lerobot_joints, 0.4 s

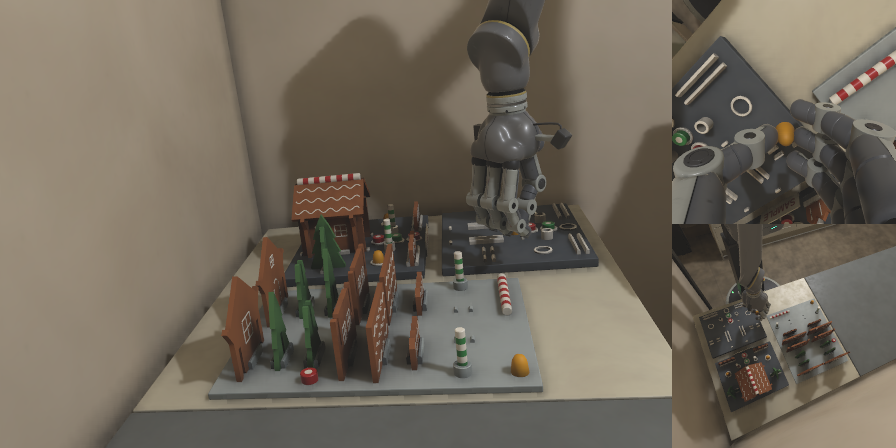R joints 11 33 -13 124 8 28 -84, 455 -170 91, -1 -1 -100, 76 65 -2, 14, tips 0 -18 175, 30 15 177, 0 19 178, -30 15 177. Torso joints 884. Base. Camera 650 855 446, 9 -95 -30, -99 -5 -13
{"j1.pos": 11.4, "j2.pos": 33.3, "j3.pos": -12.8, "j4.pos": 124.4, "j5.pos": 8.2, "j6.pos": 28.0, "j7.pos": -84.0, "grip.pos": 9, "thumb_x.pos": 0.0, "thumb_y.pos": -18.0, "thumb_z.pos": 174.9, "index_x.pos": 30.3, "index_y.pos": 14.7, "index_z.pos": 177.0, "middle_x.pos": 0.0, "middle_y.pos": 19.5, "middle_z.pos": 178.1, "ring_x.pos": -30.3, "ring_y.pos": 14.7, "ring_z.pos": 177.0, "t1.pos": 883.9, "forward.pos": 0.0, "left.pos": 0.0, "turn_left.pos": 0.0}

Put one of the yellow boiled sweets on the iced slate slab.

{"j1.pos": 23.6, "j2.pos": 34.6, "j3.pos": -13.5, "j4.pos": 121.2, "j5.pos": 6.7, "j6.pos": 29.7, "j7.pos": -96.7, "grip.pos": 0, "thumb_x.pos": 0.0, "thumb_y.pos": -13.9, "thumb_z.pos": 173.0, "index_x.pos": 30.3, "index_y.pos": 15.1, "index_z.pos": 177.0, "middle_x.pos": 0.0, "middle_y.pos": 12.6, "middle_z.pos": 176.1, "ring_x.pos": -30.3, "ring_y.pos": 15.1, "ring_z.pos": 177.0, "t1.pos": 883.4, "forward.pos": -0.1, "left.pos": 0.0, "turn_left.pos": 0.0}
